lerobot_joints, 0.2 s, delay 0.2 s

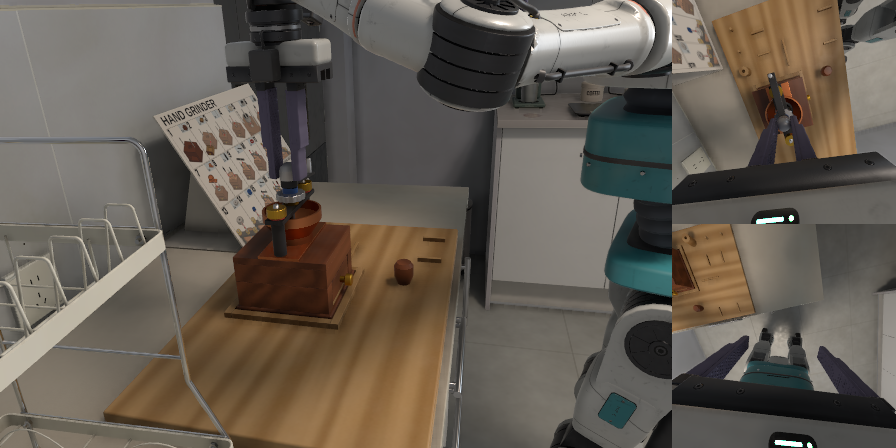R joints 128 13 -85 99 -51 96 -90, 305 7 347, 0 0 -100, 0 -100 0, 128. L joints 86 75 -67 90 89 -110 118, 428 483 216, 0 0 -100, -98 -22 0, 24. Torso joints 397. Base. Camera -36 998 415, 56 -74 -38, -81 -58 -5
{"right_j1.pos": 127.8, "right_j2.pos": 12.8, "right_j3.pos": -84.8, "right_j4.pos": 99.2, "right_j5.pos": -51.1, "right_j6.pos": 96.2, "right_j7.pos": -89.6, "right_grip.pos": 100, "left_j1.pos": 86.5, "left_j2.pos": 74.6, "left_j3.pos": -66.7, "left_j4.pos": 89.9, "left_j5.pos": 88.7, "left_j6.pos": -110.0, "left_j7.pos": 117.6, "left_grip.pos": 19, "t1.pos": 396.9, "forward.pos": 0.0, "left.pos": 0.0, "turn_left.pos": 0.0}

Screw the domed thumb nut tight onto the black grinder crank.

{"right_j1.pos": 127.7, "right_j2.pos": 12.8, "right_j3.pos": -84.9, "right_j4.pos": 99.6, "right_j5.pos": -51.3, "right_j6.pos": 95.9, "right_j7.pos": -89.5, "right_grip.pos": 100, "left_j1.pos": 85.3, "left_j2.pos": 74.6, "left_j3.pos": -65.7, "left_j4.pos": 89.9, "left_j5.pos": 88.5, "left_j6.pos": -109.9, "left_j7.pos": 66.9, "left_grip.pos": 0, "t1.pos": 399.0, "forward.pos": -0.1, "left.pos": 0.0, "turn_left.pos": 0.0}
